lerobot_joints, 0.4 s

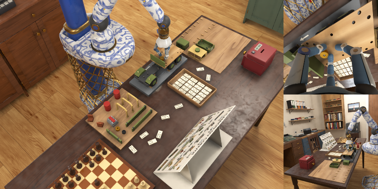R joints -24 25 6 124 -5 31 6, 385 186 110, 0 0 -100, 88 47 0, 27, tips 0 -21 146, 18 12 146, -20 11 147. Torso joints 529. Base. Camera 1156 -805 1398, -42 42 -80, 76 65 -6
{"j1.pos": -24.3, "j2.pos": 25.0, "j3.pos": 6.3, "j4.pos": 123.9, "j5.pos": -5.3, "j6.pos": 31.1, "j7.pos": 6.4, "grip.pos": 19, "thumb_x.pos": 0.0, "thumb_y.pos": -21.2, "thumb_z.pos": 146.0, "index_x.pos": 17.7, "index_y.pos": 11.6, "index_z.pos": 145.7, "middle_x.pos": -19.6, "middle_y.pos": 10.9, "middle_z.pos": 146.5, "t1.pos": 529.1, "forward.pos": 0.0, "left.pos": 0.0, "turn_left.pos": 0.0}

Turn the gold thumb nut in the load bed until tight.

{"j1.pos": -20.6, "j2.pos": 22.7, "j3.pos": 6.4, "j4.pos": 128.2, "j5.pos": -4.9, "j6.pos": 28.9, "j7.pos": 2.7, "grip.pos": 20, "thumb_x.pos": 0.0, "thumb_y.pos": -22.2, "thumb_z.pos": 146.0, "index_x.pos": 19.7, "index_y.pos": 10.6, "index_z.pos": 146.2, "middle_x.pos": -19.1, "middle_y.pos": 10.7, "middle_z.pos": 146.5, "t1.pos": 529.1, "forward.pos": 0.1, "left.pos": 0.1, "turn_left.pos": 0.0}
